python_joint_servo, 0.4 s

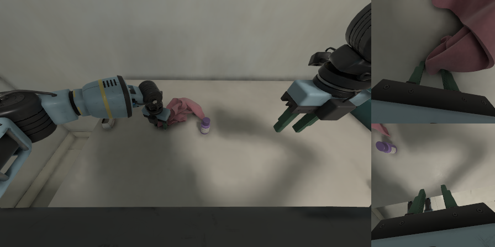R joints 126 61 -75 127 -73 105 -111, 381 -265 245, 0 0 -100, -1 -100 0, 40. L joints 110 26 -99 85 -100 75 -139, 567 123 14, 9 -1 -100, -35 -94 -3, 42. Torso joints 400. Base. Head 0 52. Camera 191 0 498, 62 0 -78, 0 -100 0
right.servo_j([2.194, 1.066, -1.316, 2.217, -1.274, 1.828, -1.929])
right.gripper.move(0.040)
left.servo_j([1.928, 0.450, -1.730, 1.489, -1.743, 1.302, -2.421])
left.gripper.move(0.042)
torso.move(0.400)
base.move(0.000, 0.000, 0.000)
head.move(-0.002, 0.899)

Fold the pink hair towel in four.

right.servo_j([2.194, 1.064, -1.317, 2.215, -1.274, 1.829, -1.929])
left.servo_j([1.925, 0.445, -1.736, 1.483, -1.748, 1.303, -2.420])
left.gripper.move(0.033)
